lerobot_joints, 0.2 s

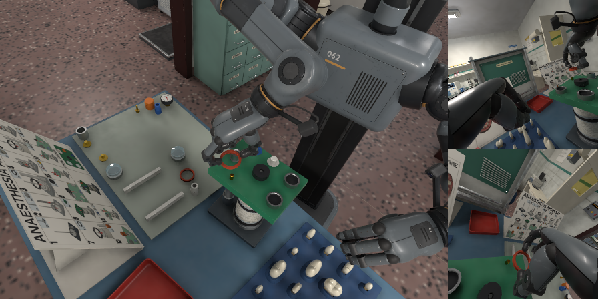R joints 113 60 -90 120 84 -96 121, 539 -89 252, -1 1 -100, 76 -65 -1, 23, tips 16 19 108, 26 73 109, 6 45 64, -13 42 57. L joints 11 43 7 135 66 -68 22, 530 177 235, 23 -53 -82, -84 32 -44, 0, tips 16 -38 123, 24 -49 124, 6 -50 124, -13 -51 121. Torso joints 610. Base. Camera 849 101 723, -53 -35 -77, -62 78 7
{"right_j1.pos": 112.7, "right_j2.pos": 60.0, "right_j3.pos": -90.3, "right_j4.pos": 120.5, "right_j5.pos": 84.2, "right_j6.pos": -96.0, "right_j7.pos": 120.6, "right_grip.pos": 24, "right_thumb_x.pos": 16.2, "right_thumb_y.pos": 19.2, "right_thumb_z.pos": 107.9, "right_index_x.pos": 26.4, "right_index_y.pos": 73.1, "right_index_z.pos": 109.4, "right_middle_x.pos": 5.6, "right_middle_y.pos": 44.8, "right_middle_z.pos": 63.6, "right_ring_x.pos": -13.5, "right_ring_y.pos": 42.2, "right_ring_z.pos": 57.3, "left_j1.pos": 11.4, "left_j2.pos": 42.6, "left_j3.pos": 7.2, "left_j4.pos": 135.4, "left_j5.pos": 65.9, "left_j6.pos": -67.8, "left_j7.pos": 22.4, "left_grip.pos": 0, "left_thumb_x.pos": 15.7, "left_thumb_y.pos": -38.1, "left_thumb_z.pos": 123.2, "left_index_x.pos": 23.6, "left_index_y.pos": -49.0, "left_index_z.pos": 124.3, "left_middle_x.pos": 5.6, "left_middle_y.pos": -50.1, "left_middle_z.pos": 124.0, "left_ring_x.pos": -13.0, "left_ring_y.pos": -51.5, "left_ring_z.pos": 121.0, "t1.pos": 610.1, "forward.pos": 0.0, "left.pos": 0.0, "turn_left.pos": 0.0}

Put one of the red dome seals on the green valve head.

{"right_j1.pos": 113.8, "right_j2.pos": 51.1, "right_j3.pos": -88.7, "right_j4.pos": 115.2, "right_j5.pos": 85.6, "right_j6.pos": -96.7, "right_j7.pos": 122.0, "right_grip.pos": 9, "right_thumb_x.pos": 17.5, "right_thumb_y.pos": 26.1, "right_thumb_z.pos": 106.6, "right_index_x.pos": 25.4, "right_index_y.pos": 66.9, "right_index_z.pos": 107.4, "right_middle_x.pos": 5.6, "right_middle_y.pos": 44.9, "right_middle_z.pos": 64.0, "right_ring_x.pos": -13.4, "right_ring_y.pos": 42.1, "right_ring_z.pos": 57.8, "left_j1.pos": 11.5, "left_j2.pos": 42.6, "left_j3.pos": 7.4, "left_j4.pos": 135.4, "left_j5.pos": 66.1, "left_j6.pos": -67.8, "left_j7.pos": 22.4, "left_grip.pos": 0, "left_thumb_x.pos": 15.8, "left_thumb_y.pos": -41.2, "left_thumb_z.pos": 122.4, "left_index_x.pos": 23.6, "left_index_y.pos": -51.9, "left_index_z.pos": 124.3, "left_middle_x.pos": 5.6, "left_middle_y.pos": -49.9, "left_middle_z.pos": 123.3, "left_ring_x.pos": -13.5, "left_ring_y.pos": -52.1, "left_ring_z.pos": 121.1, "t1.pos": 609.1, "forward.pos": 0.0, "left.pos": 0.0, "turn_left.pos": 0.0}
